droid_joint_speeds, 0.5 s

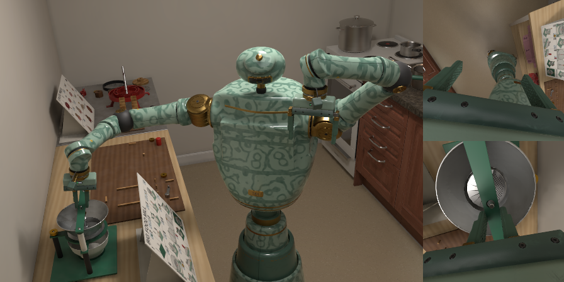R joints 68 76 -61 82 -139 109 -62, 448 -569 217, 6 -12 -99, 52 -84 13, 25. L joints 163 43 -120 102 -87 125 -173, 356 232 545, 7 0 -100, 0 -100 0, 110. Torso joints 386. Base. Camera 1534 408 1168, -82 -34 -47, -35 93 -6

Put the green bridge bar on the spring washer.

[0.06, -0.10, -0.03, -0.27, 0.07, 0.13, -0.24, 1.00, 0.00, 0.00, 0.00, 0.00, 0.00, 0.00, 0.00, 0.00, 0.000, 0.000, 0.000, 0.000]
